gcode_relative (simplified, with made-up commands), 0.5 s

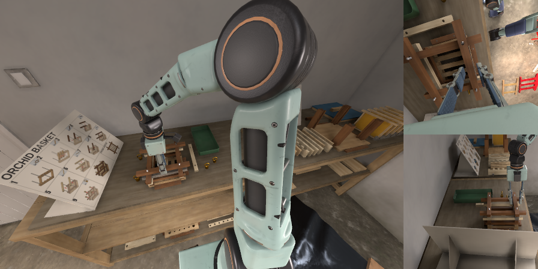R 398 203 144, 0 1 -100, -100 -3 0, 36. Base. Camera 3 116 630, 75 -17 -64, -22 -98 0

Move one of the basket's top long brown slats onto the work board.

G91 G1 X-0.6 Y-0.1 Z-4.6 A0.0 B-0.1 C-0.1 S0.0
